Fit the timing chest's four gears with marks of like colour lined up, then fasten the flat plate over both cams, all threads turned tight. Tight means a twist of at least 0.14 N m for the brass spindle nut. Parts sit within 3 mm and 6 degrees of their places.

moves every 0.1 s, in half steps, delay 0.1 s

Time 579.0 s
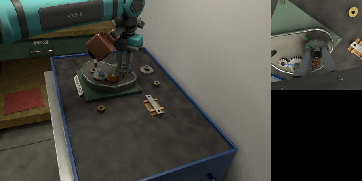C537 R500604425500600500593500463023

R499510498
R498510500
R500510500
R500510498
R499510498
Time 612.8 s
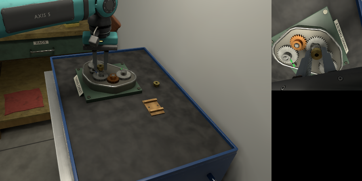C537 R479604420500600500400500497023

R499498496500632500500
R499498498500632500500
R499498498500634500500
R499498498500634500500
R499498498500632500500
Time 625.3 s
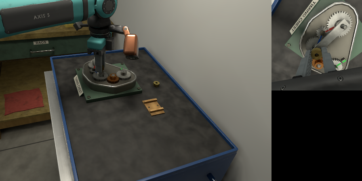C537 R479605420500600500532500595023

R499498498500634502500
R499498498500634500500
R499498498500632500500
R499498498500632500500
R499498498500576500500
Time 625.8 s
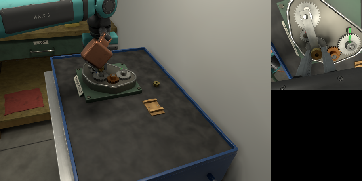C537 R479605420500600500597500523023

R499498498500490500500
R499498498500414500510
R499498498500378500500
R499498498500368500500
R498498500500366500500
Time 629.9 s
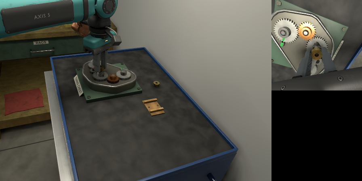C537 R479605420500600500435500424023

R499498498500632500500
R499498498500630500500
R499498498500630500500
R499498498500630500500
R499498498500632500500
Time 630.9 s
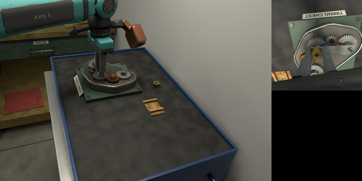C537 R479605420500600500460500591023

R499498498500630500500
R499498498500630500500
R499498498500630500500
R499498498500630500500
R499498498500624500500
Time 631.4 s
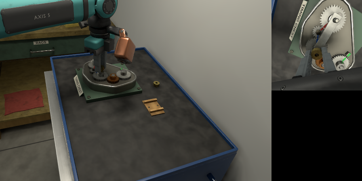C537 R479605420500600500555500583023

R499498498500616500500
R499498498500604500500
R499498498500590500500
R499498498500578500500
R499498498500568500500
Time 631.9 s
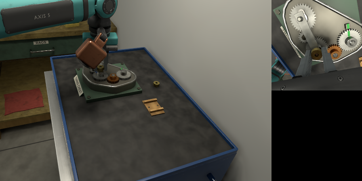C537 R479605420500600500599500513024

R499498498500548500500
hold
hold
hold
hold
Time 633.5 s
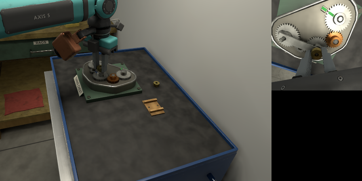C537 R479605420500600500585500448024

hold
R498498500
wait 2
R499496498
R499494498500498500500
R499490498500488500500
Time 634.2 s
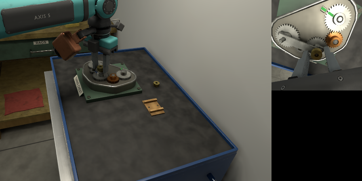C537 R479605420500600500585500447035

R499486498500472500500
R499482498500442500500
R500478498500416500500
R510480500500392500500
R520482503500380498500
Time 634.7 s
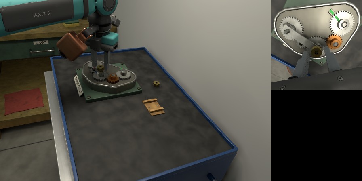C537 R479602420500600500597500474035

R530486505500374498500
R534490504500372498500
R542494504500372500500
R546496505500372500500
R552498507500374498500
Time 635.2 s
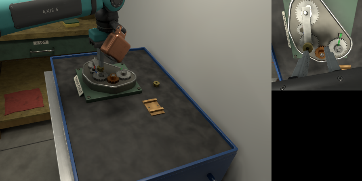C537 R486599421500600500577500563035

R554498507500374498513
R560502507500372498500
R564502507500372498500
R570506509500372498500
R574506510500372498500
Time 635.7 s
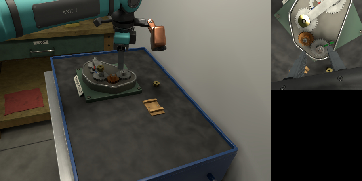C537 R498600423500600500491500600048

R578512511500372500500
R582514512500372500500
R585518513500374500500
R588520511500374500500
R587526513502380500500
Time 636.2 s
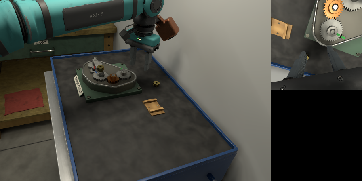C537 R516603426500600499412500548048

R584532510502390500500
R562534509500414500500
R538530505500440498500
R514518501500468498500
hold
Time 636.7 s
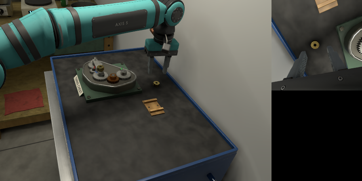C537 R532610428500600500403500474048

hold
hold
R498512500
R498528500
R498544500
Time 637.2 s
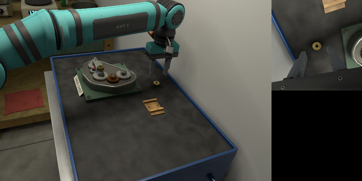C537 R533612428500600500405500469048

R498550500
R499546498
R498536500
R499524498
R498512500
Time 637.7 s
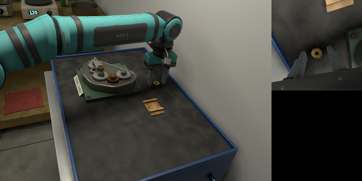C537 R533622428500600500405500469048

hold
R498500500
hold
hold
R499498498500500500460
R499498498500500500460
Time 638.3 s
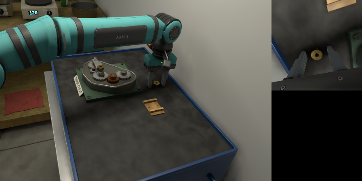C537 R533624428500600500405500469048

R498498500500502500460
R498496500
R498488500500496500500
R498474500500484500500
R481452502500464500500
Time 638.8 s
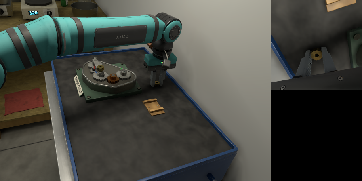C537 R533623428500600500405500468024

R449430506500442500500
R413416512500416500500
R381418516500396500500
R361428521500382500500
R352438523500376502500
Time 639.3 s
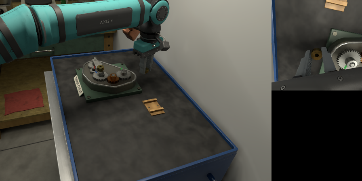C537 R517608431501600500437500422024

R348446522500372502500
R346456522500372502500
R351466521500380502500
R361478520500394502500
R389494516500416502500
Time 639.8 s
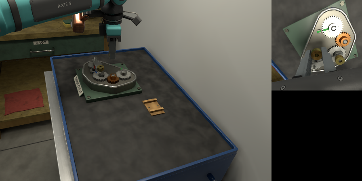C537 R488599436501600500518500402024

R423508510500440502500
R457514506500464502500
R481508502500482500500
hold
hold
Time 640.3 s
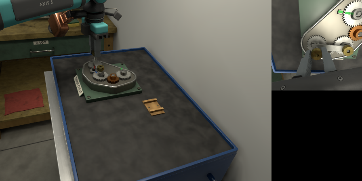C537 R472600438500600500559500419024

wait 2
R500500498
R500502498
R500506498
R500508498
R499510498
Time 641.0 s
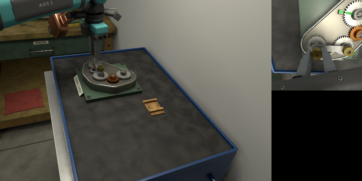C537 R472601438500600500559500419024

R499510498
R499510498
R499510498
R499508498
hold
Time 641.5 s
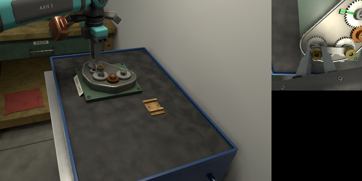C537 R472603438500600500559500419024

hold
R499500498500546500500
R499498498500592500500
R499498498500624500500
R499498498500630500500
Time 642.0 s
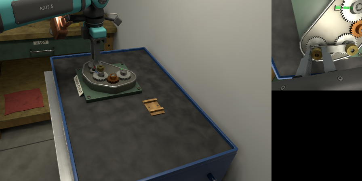C537 R472604438500600500539500408023

R499498498502632500500
R499498498502632500500
R499498498502634500500
R499498498500632500500
R499498498500632500500
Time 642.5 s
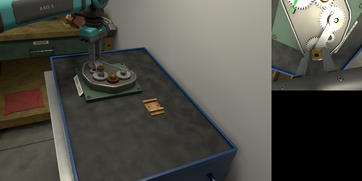C537 R472604438500600500443500418023

R499498498500632500500
R499498498500634500500
R499498498500634500500
R499498498500632500500
R499498498500632500500
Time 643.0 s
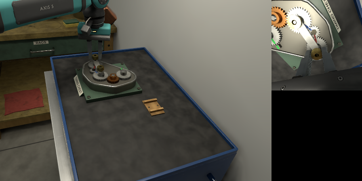C537 R472604438500600500400500505023

R499498498500632500500
R499498498500632500500
R499498498500632500500
R499498498500632500500
R499498498500632500500
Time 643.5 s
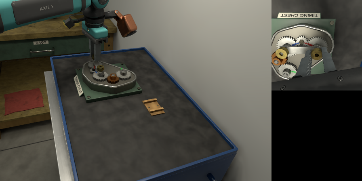C537 R472604438500600500451500587023

R499498498500634500500
R499498498500634500500
R499498498500632500500
R499498498500632500500
R499498498500632500500
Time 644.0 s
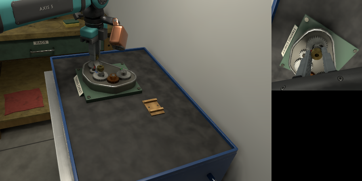C537 R472604438500600500549500587023

R499498498500634500500
R499498498500632500500
R499498498500576500500
R499498498500488500500
R499498498500414500510
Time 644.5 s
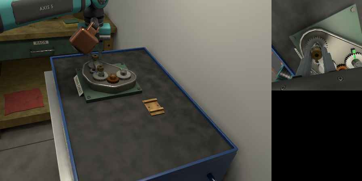C537 R472604438500600500599500512023

R499498498500378500509
R499498498500370500500
R499498498500368500500
R499498498500368500500
R499498498500366500500
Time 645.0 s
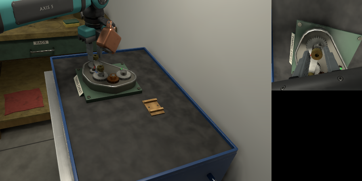C537 R472604438500600500560500580032

R499498498500366500500
R499498498500368498500
R500498498502368499500
R500496498502368500500
R500496498500368500500
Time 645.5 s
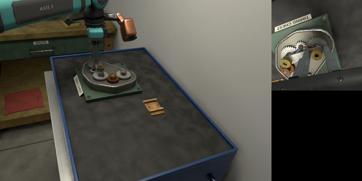C537 R472604438500600500463500593032

R499498498500368500500
R499498498500368500500
R499498498502366500500
R500498498502366500500
R499498498500368500500
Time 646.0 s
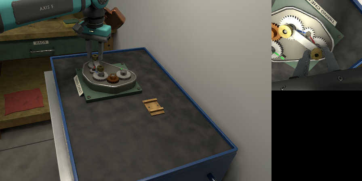C537 R472604438500600499404500528032

R499498498500368500500
R499498498500368500500
R500498498500368500500
R500496498500368500500
R499496498500368500500
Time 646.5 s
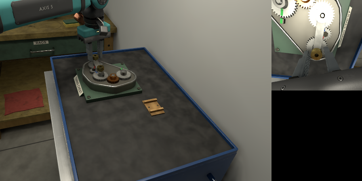C537 R472604438500600500433500426032

R499498498500366502500
R499498498498366500500
R500498498498368500500
R499498498500382500500
R499498498500422500500
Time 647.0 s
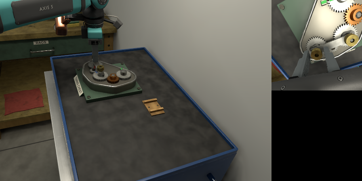C537 R472604438500600500528500404032

hold
R499496498498490500500
hold
hold
R500498498500546500467
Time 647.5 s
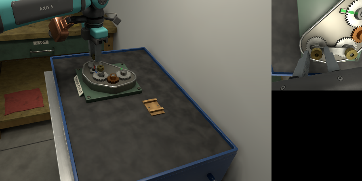C537 R472604438500600500559500419032

R500498498502590500500
R500498498502624500500
R500498498502632500500
R500498498500634500500
R500498498500634500500
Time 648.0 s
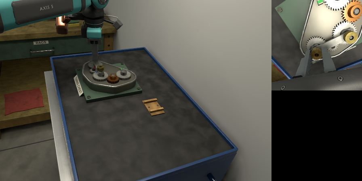C537 R472604438500600500501500400023

R499498498500634500500
R499498498500634498500
R499498498500634498500
R499498498500632500500
R499498498500632500500
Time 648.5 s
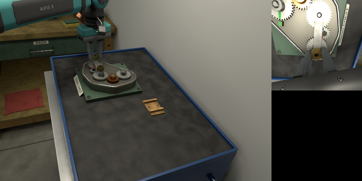C537 R472604438500600500415500447023

R499498498500632498500
R499498498500632498500
R499498498500634500500
R499498498500634500500
R499498498500632500500
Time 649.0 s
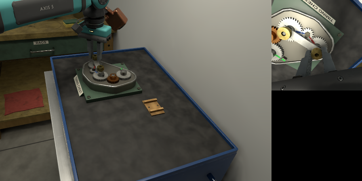C537 R472604438500600500410500544023

R499498498500632500500
R499498498500632500500
R499498498500634500500
R499498498500632500500
R499498498500632500500
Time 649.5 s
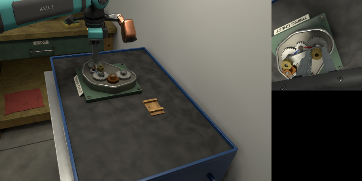C537 R472604438500600500490500600023

R499498498500632500500
R499498498500634500500
R499498498500634500500
R499498498500632500500
R499498498500632500500
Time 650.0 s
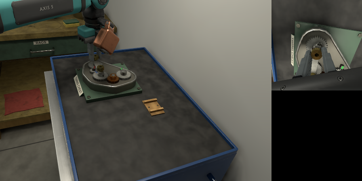C537 R472604438500600500573500568023

R499498498500576500500
R499498498500490500500
R499498498500414500510
R499498498500378500500
R499498498500368500500
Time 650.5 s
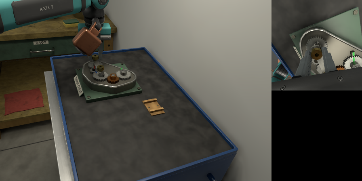C537 R472604438500600500595500532033

R500498500500366500500
R500498498500366498500
R499498498500368498500
R499498498500368498500
R499496498500368500500
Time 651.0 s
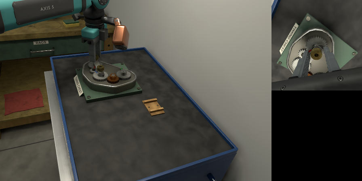C537 R472604438500600500523500597033

R499498498500366500500
R499498498502368500500
R499498498502368500500
R499496498502368500500
R499498498500366500500
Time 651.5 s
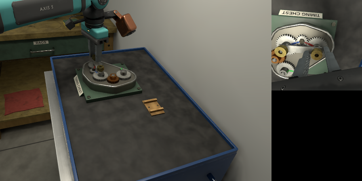C537 R472604438500600500430500571033

R499498498500366500500
R500498498500368500500
R500498498500368500500
R500498498500368500500
R499498498500368500500
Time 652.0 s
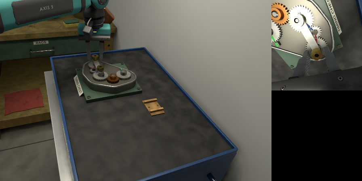C537 R472604438500600500403500477033

R499496498500368500500
R499496498500368502500
R499496498500368502500
R500498498500368502500
R500498498500366500500
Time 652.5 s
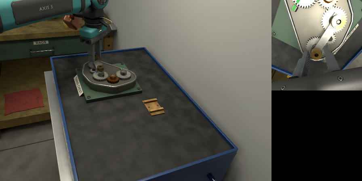C537 R472604438500600500468500405033

R499498498500366500500
R499498498500380500500
R499498498500422500500
hold
hold
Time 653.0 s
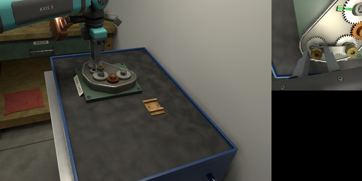C537 R472604438500600500556500417033

hold
R498498500500500500500
hold
hold
R499496498500546500466
R499496498500590500500
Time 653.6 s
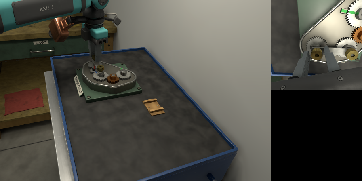C537 R472604439500600500559500419033

R499498498500624500500
R499498498500632500500
R499498498500632500500
R499498498500632500500
R499498498500632500500
